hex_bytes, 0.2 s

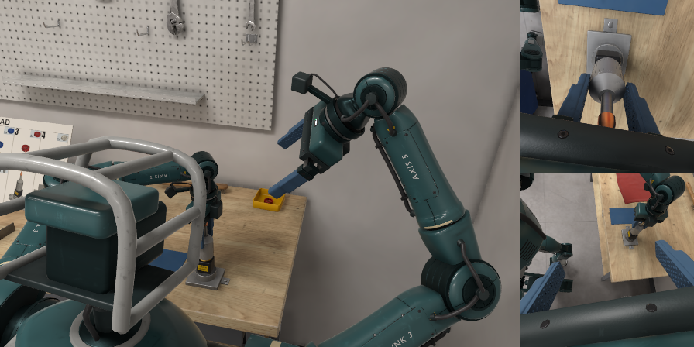R 51 321 653, -60 73 33, 14 -31 94, 110. L -116 675 922, 0 100 0, 33 0 95, 41. Base. Camera 811, 2 46 89, 100 -4 0

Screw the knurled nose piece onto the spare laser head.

8008008008008008000007F980D7F4803807D1BBA3800800800
